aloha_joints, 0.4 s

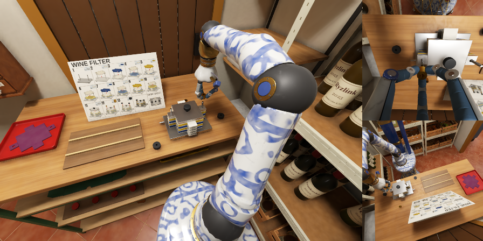R joints 53 23 54 83 -19 84 -61, 500 -113 176, 0 -1 -100, 46 89 -1, 15, tips 0 -16 145, 13 7 145, -14 7 146. Torso joints 419. Base. Camera 16 130 592, 65 -18 -74, -27 -96 0
[0.927, 0.408, 0.948, 1.443, -0.340, 1.460, -1.072, 0.10, 0.000, -0.016, 0.145, 0.013, 0.007, 0.145, -0.014, 0.007, 0.146, 0.419, 0.000, 0.000, 0.000]

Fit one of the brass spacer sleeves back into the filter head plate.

[0.930, 0.411, 0.943, 1.474, -0.342, 1.428, -1.069, 0.00, 0.000, -0.004, 0.140, 0.001, -0.001, 0.138, -0.001, -0.003, 0.138, 0.419, 0.000, 0.000, 0.000]
